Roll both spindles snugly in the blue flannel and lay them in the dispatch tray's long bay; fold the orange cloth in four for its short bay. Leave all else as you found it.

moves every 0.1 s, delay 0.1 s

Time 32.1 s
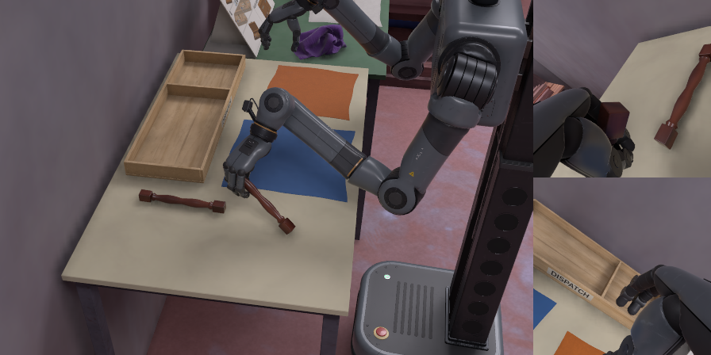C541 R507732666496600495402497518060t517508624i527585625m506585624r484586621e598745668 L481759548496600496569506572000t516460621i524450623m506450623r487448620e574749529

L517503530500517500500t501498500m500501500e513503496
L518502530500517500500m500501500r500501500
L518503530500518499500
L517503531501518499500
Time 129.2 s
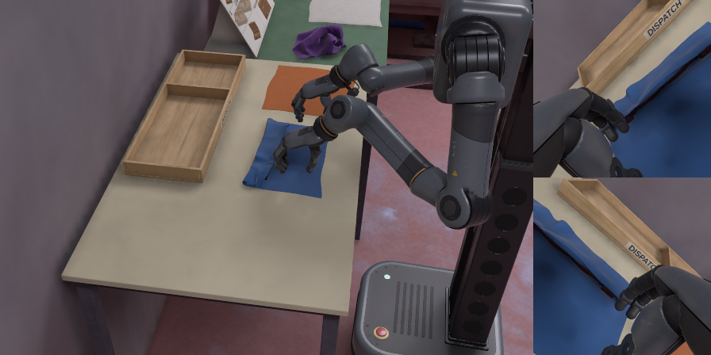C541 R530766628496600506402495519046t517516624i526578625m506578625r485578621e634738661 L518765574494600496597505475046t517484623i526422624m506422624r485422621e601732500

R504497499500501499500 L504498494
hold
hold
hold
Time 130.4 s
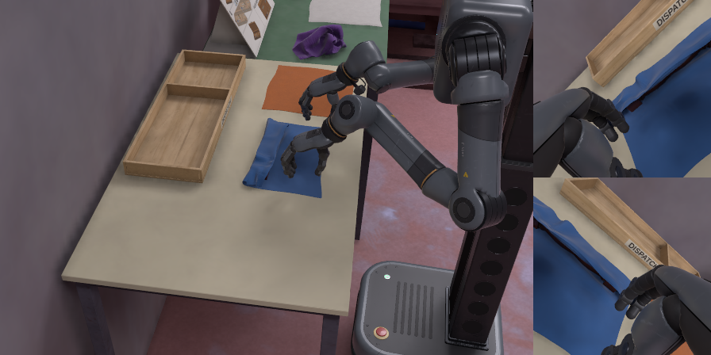C541 R534765627498600506402497521046t517516624i526578625m506578625r485578621e636738660 L521764569496600495598503479046t517485623i526422624m506422624r485422621e604731498

R499525504e504498507 L503525502
R499523504 L503523502
R499517502 L502517501
R500510501 L500511500
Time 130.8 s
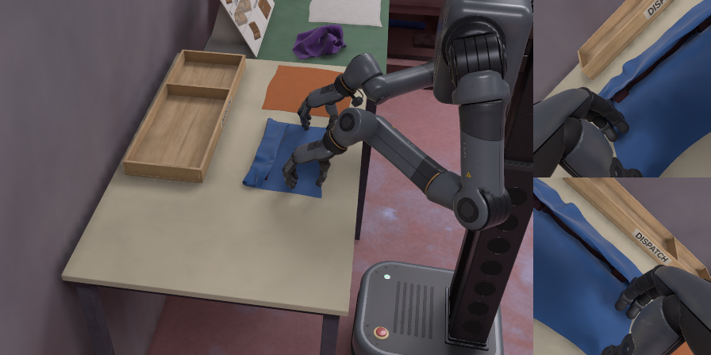C541 R533775628499600506402497521046t517516624i526578625m506578625r485578621e637737662 L522774570496600495598503479046t517485623i526422624m506422624r485422621e607731498

R500507500 L500507499
R500506500 L500506499
R501506500
hold
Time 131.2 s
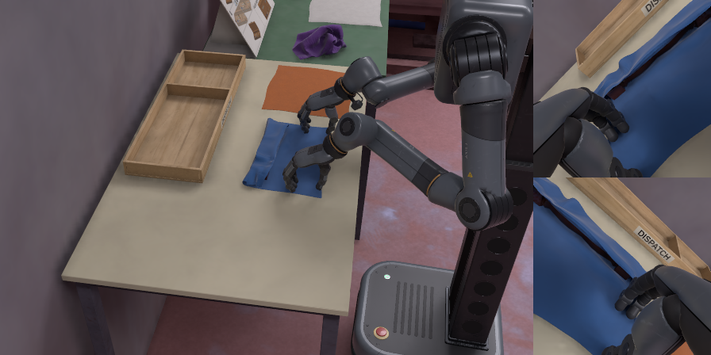C541 R533777628498600506402497521046t516516624i526578625m506578625r485578621e638737662 L523776570496600495598503479045t517484623i526422624m506422624r485422621e608731499

Lt500501501
Rt501499500
Rt501502500i500498500m500497500r500497500 Lt500498500i500502500m500502500r500503500
R499506501t501506500i500497500m500498500r501493500 L499505499t501497500i500501500m500501500r500505500
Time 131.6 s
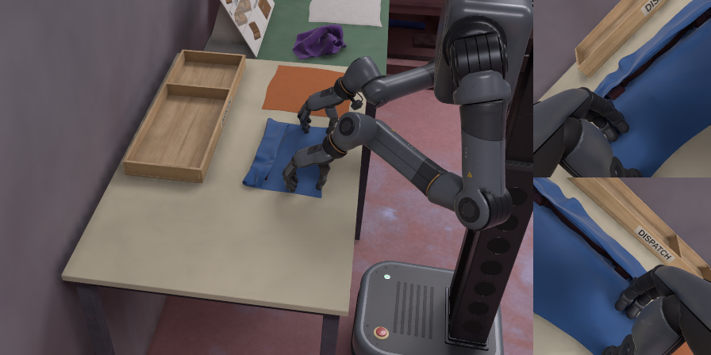C541 R533777628499600505402498521045t516516623i526578625m506578625r485578621e637737662 L523776570496600495598502479045t516484624i526422624m506422624r485422621e607731499

R498506501t501511499i500495499m500497499 L498506500t501492499i500503500m500502500r500505500
R497506501t502516498i499493499m500497499 L496506500t501487498i500506499m500503499r500504500
R496506502t502514498
R495505502t502514497i500495499m500496499r500498500 L495506500500499501500t502485498i500506499m500503499r500502500
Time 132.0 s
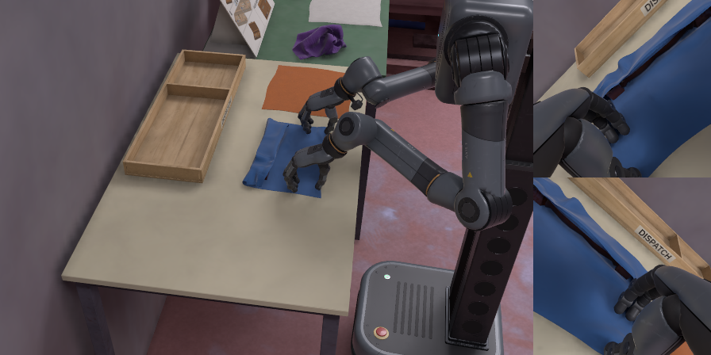C541 R533777628499600505402498521032t516524623i526571624m506574624r485572621e637737661 L522776570497600495598502479038t516480623i526427624m506425624r485427621e607731499

R495505501t501507499m500497500r500497500 L495505500t502490499i500503500m500503500r500502500
R496504501500500501500t501508499i500495500m500496500r500496500 L496505500500500502500t502489499i500504500m500503500r500502500
R497503501t501507499i500496500m500496500 L496505500t501494499i500502500m500503500r500503500
R497503501501500501500t501507499i500495500m500496500r500497500 L496505499t502490498i500505500m500504500r500503500
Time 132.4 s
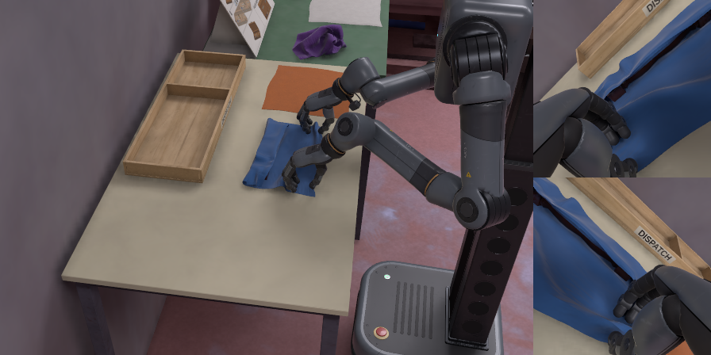C541 R532777629498600505402497521018t518534621i525566624m506570624r486568621e636738661 L521776570495600496598504479025t516472622i525432623m506429623r485430621e607731499

R497503501501500501500t500506499i500495499m500496499r500497500 L495505499501500502500t501494499i500502500r500503500
R497503501501500501500t500504499i500496499m500496499r500496500 Lt501491499i500504500m500503500r500503500
R498503501501500501500t500504499i500497499m500496499r500496500 L498504500t501494499i500503500m500504500r500503500
R498502501500499501500i500497500m500497500 L497504500500500501500t501494499r500503500
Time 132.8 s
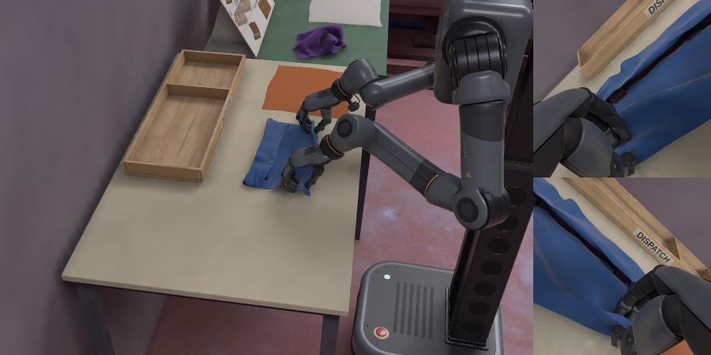C541 R530778629496600506402495521006t518541620i525561622m506565623r486564621e636738662 L520777570494600497598506479013t517464621i525436623m506433623r486434621e607731499

R498502501500499501500t500502500r500498500 L497504500500500502500t501495499i500504499m500504499r500503500
R498502501t500502500i500498500m500498500r500498500 L498503499i500503500m500503500r500504500
R499502501t500502500i500498500m500498500r500498500 L498503499t500497500m500503500
R498502501501501501500t500503500m500498500r500498500 L497503500i500502500r500503500
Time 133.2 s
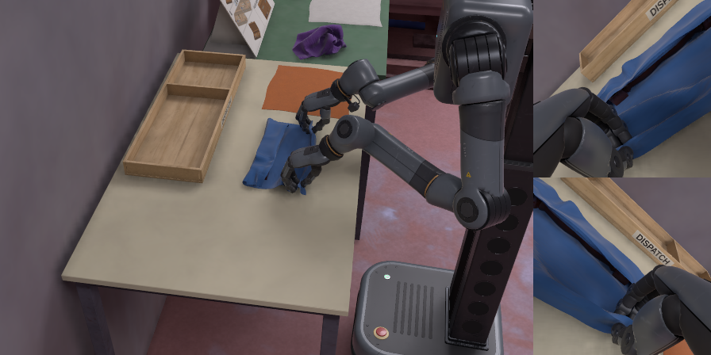C541 R530778629494600506402493520001t518543620i525558622m506562623r486561621e636737662 L519777571491600497597508479003t518458620i525441622m506437623r486438621e607731499

R497502501m500498500r500498500 L498503500500500501500t500497500i500502500m500503500r500503500e497499498
Rt500504499i500497500m500498500r500498500 Lt500497499i500502500
R499501501m500498500r500498500 L499502499t500496499m500503500r500502500
Rt500504499i500496499m500498500r500498500 Lt500496499i500503499r500502500
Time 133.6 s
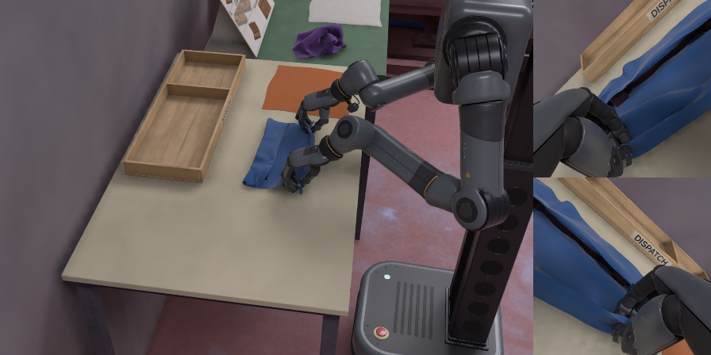C541 R529778629493600507402492520000t518543620i525558623m506560623r486559621e636738662 L518777571490599497597509479000t518457620i525442623m506440623r486441621e606731499

Rt501505499i500496499r500498500 Lm500502499r500502500
R500501500i500496499m500498500 Lt500495499
Rt501506498i500495499r500498500 Li500504500r500501500
Lm500501500
Rt501506498i500494498m500499500 Li500505499r500501500
Rm500499500r500499500 L499502499t501494498m500502500r500502500
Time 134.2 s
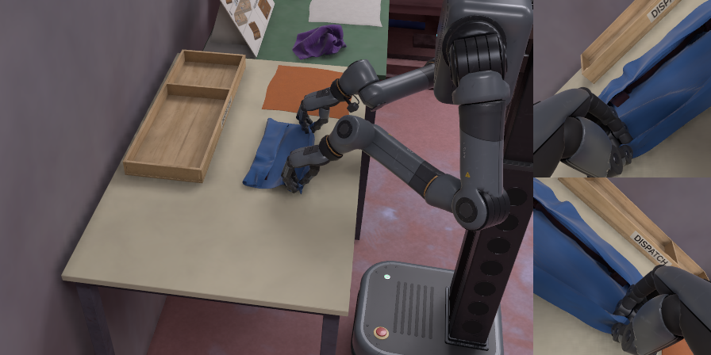C541 R529777629493600507402492520000t518544621i524558624m506557623r487556621e636738662 L518777571490599498597509479000t518457621i524443623m506443623r487443621e606731499

Rt501507498 Li500505499
Ri499494498m500499500r500499500
Lt501493498m500501500
Ri499493498m500498500r500499500 Li500505498m500501500r500501500
R500501500t501507497 Li500506498m500502500
R500500500r500499500 L499501500t501492497r500501500
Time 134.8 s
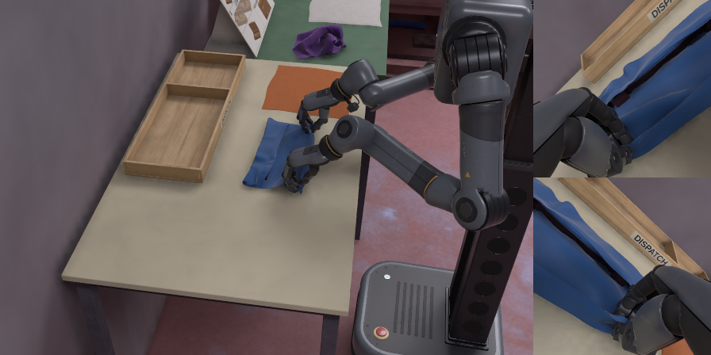C541 R529777629493600507402492520000t518544621i524558624m506556623r487554621e636738662 L518776571490599498597509479000t518457621i524443624m506444623r487446621e606731498

R499499500t501508497i499492497 L499500500r500501500
hold
R500498500m500499499 L500499499
hold
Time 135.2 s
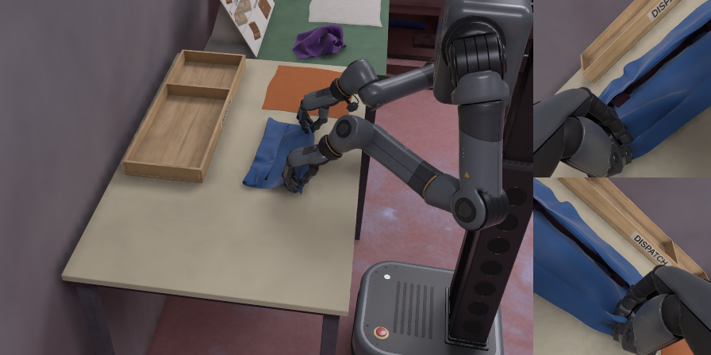C541 R529777629493600507402492520000t518544621i524558624m506555623r487553621e636738662 L518776571490600497597509479000t518457621i524443624m506445623r487447621e606731499

R500497500 L500497500
R500495500 L500494501
R499490500500500501500 L499489500
R499484501500499502500 L499485500500500502500i499507498
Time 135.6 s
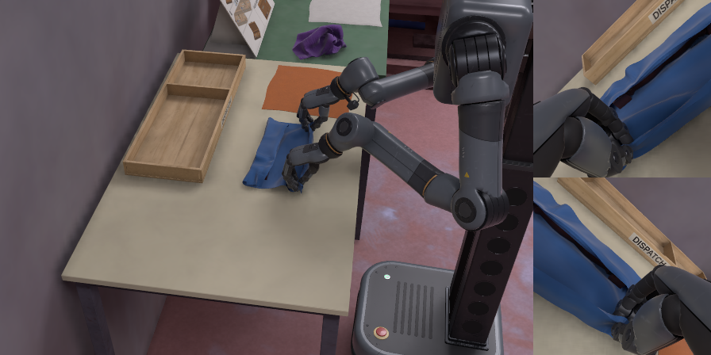C541 R529775629493600507402492520000t518544621i524558624m506555623r487553621e636738662 L518774571490600497597509479000t518457621i524443624m506445623r487447621e606731498

R499486501500499502500 L499487500t501492497
L500494500500500501500r500501500
R500499500 Lm500502500
Lt501491497
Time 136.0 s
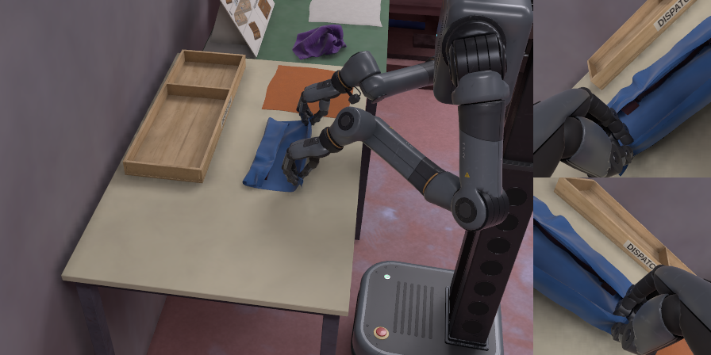C541 R528771629491599507402490520000t518544621i524558624m506555623r487553621e636737662 L518770571488599497597511479000t518457621i524443624m506445623r487447621e606731498

Li499507497
Li499508497m500502499
Lr500501500
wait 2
R488491503500501495500 L486490503499500495500
R477482506499501490500 L473481505498499489500
R469480506498500489500e452504496 L466480507497500488500
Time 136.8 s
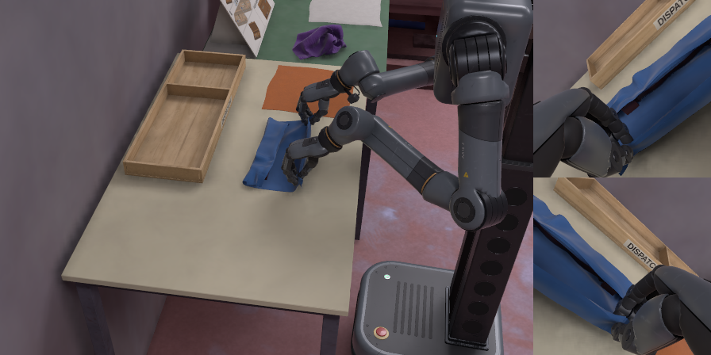C541 R527769630494600507402492520000t518544621i524558624m506555623r487553621e633738661 L516769571491600497597508479000t518456622i524443624m506445624r487449621e603732499

R467484507498500490500 L464484508497500490500
R466486507498500491500 L464486508498500492500
R466490507499500493500 L465489508499500493500
R465496507499500494500 L465496507499500493500
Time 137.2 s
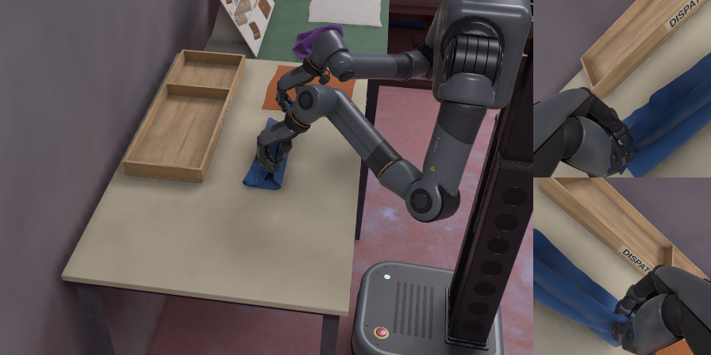C541 R513762633509600503402508520000t518544621i524558624m506555623r487553621e612739659 L501761574507600493598492479000t518456622i524443624m506446624r487449621e582734509

R465502508499500494500e461488505 L465502506499500494500
R468508507499500495500e465485512 L468508506499499495500
R472513507499500495500e472487508 L472513506499499495500
R478517506499500496500 L478517505499500496500
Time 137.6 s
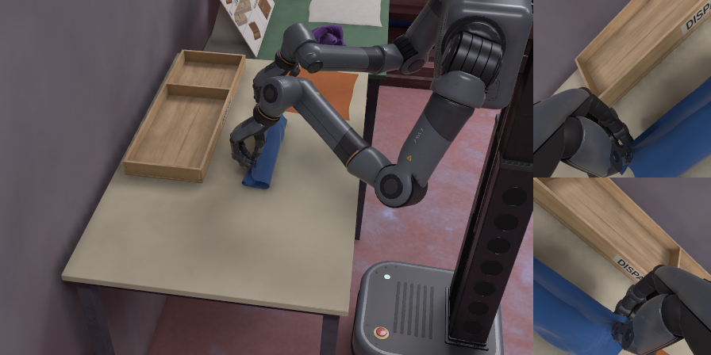C541 R499763635519598502404518520000t518544621i524558624m506555623r487553621e595734661 L487762577517598491596482480000t518456622i524443624m506446624r487449621e567732517

R484519504499500497500 L484519503499500497500
R492519501500500498500 L492520501500500498500
R498517500 L498517500
R500510500 L501510500
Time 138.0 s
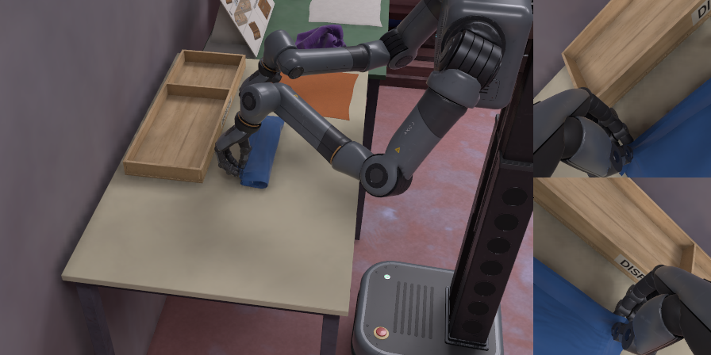C541 R492771637525597500405524520000t518544621i524558624m506555623r487553621e588731660 L479770579523597490595476480000t518456622i524443624m506446624r487449621e561730522

hold
hold
hold
hold
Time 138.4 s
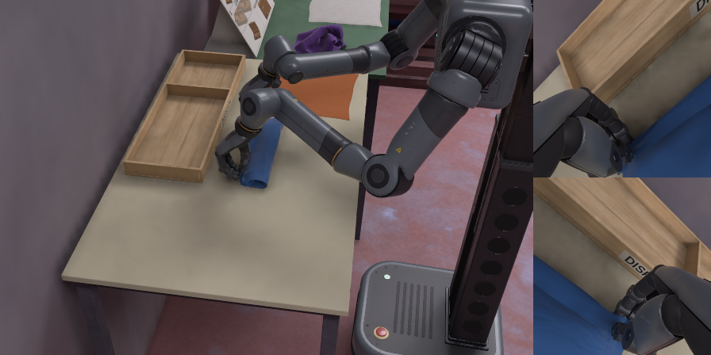C541 R492773637524597501405524520000t518544621i524558624m506555623r487553621e589731660 L480772579522597490595476480000t518456622i524443624m506446624r487449621e562730522

hold
R498500501 L496500500
R496501501 L492501501
R496501501t500503499i500495498m500501500r500502500 L493501502t500496498i500505498m500499499r500497500
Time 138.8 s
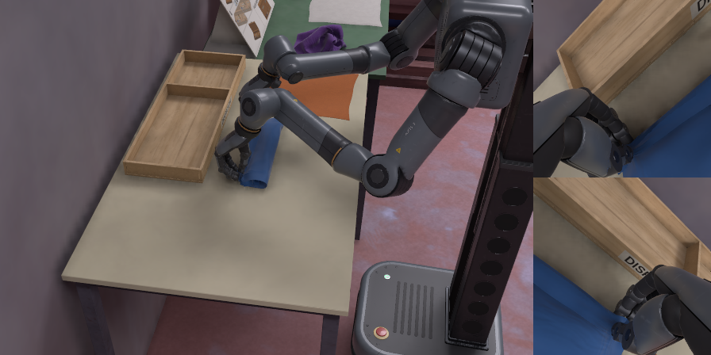C541 R492773637524597501405524520000t518544621i524558624m506555623r487553621e588731660 L479773579522597490595476480000t518456622i524443624m506446624r487449621e561730522

R497501501t500493501i500501500m500505501r499507500 L496500501t500506501i500498500m500495501r499492500
R498500500t499487502i500505500m500508501r499509500 L498500500500500501500t499513502i501494500m500492501r499489500
R498500500500500501500t499486502i501506501r499508500 L499500500t499514502m500493501r499491500
Rt499491502 L499500500500500501500t499509501
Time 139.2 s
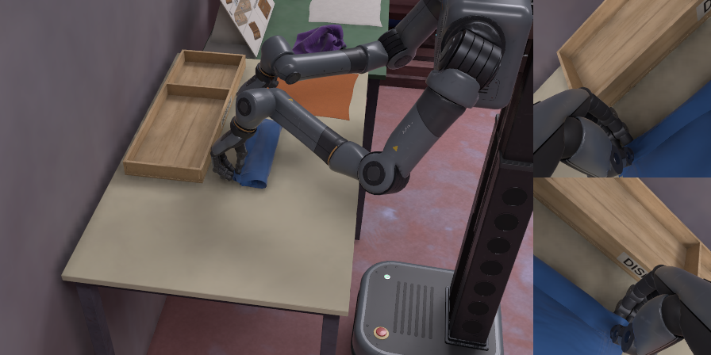C541 R490774637524597501405524520004t517538622i525559624m506560624r486559621e587731659 L477773579522597490595476480004t517461622i525441624m506441624r486442621e560729523

R498501501500500502500t500496501 L498500501500500502500m500498500
R493501502501500506500i500501500r500501500 L495501501501500506500i500499500r500499500
R488502502502500510500 L492503501502500509500m500499500
R486502502502500512500 L491503502503500511500
